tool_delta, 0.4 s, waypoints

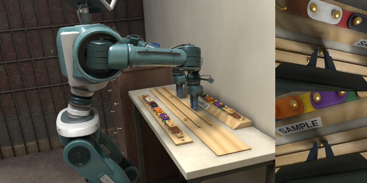R 244 461 1146, 1 100 -1, 23 -1 -97, 22. L 204 460 1350, 1 100 -2, 24 -2 -97, 22. Base. Camera 1283, -3 29 96, 100 9 0

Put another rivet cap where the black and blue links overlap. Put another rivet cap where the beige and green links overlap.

R500500502500500500500 L499500503 B500500500
